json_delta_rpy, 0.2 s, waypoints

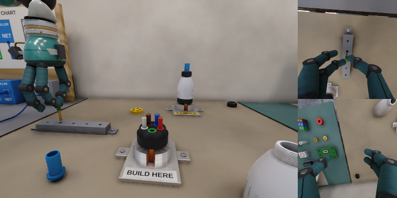R 449 -309 1060, 0 -1 -100, 13 99 -1, 83, tips 0 -51 145, 12 49 147, -12 50 147. L 487 272 927, 0 -1 -100, 100 0 0, 14, tips 0 10 145, 12 -31 146, -12 -10 145. Base. Head 6 14. Camera 196 9 1014, 96 9 -25, 10 -100 0

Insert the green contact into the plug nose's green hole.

{"right": {"position": {"x": -0.1, "y": 0.1, "z": -0.2}, "thumb": {"thumb_x": 0.0, "thumb_y": -0.2, "thumb_z": 0.0}, "index": {"index_x": 0.0, "index_y": 0.4, "index_z": 0.0}, "middle": {"middle_x": 0.0, "middle_y": 0.4, "middle_z": 0.0}}, "left": {"position": {"x": -9.7, "y": -24.0, "z": 28.0}, "grip": 0.08, "thumb": {"thumb_x": 0.0, "thumb_y": -1.9, "thumb_z": -1.4}, "index": {"index_x": 0.0, "index_y": -0.2, "index_z": 0.0}, "middle": {"middle_x": 0.0, "middle_y": 3.5, "middle_z": -1.2}}, "base": {"forward": -0.2, "left": -0.2, "turn_left": 0.0}}
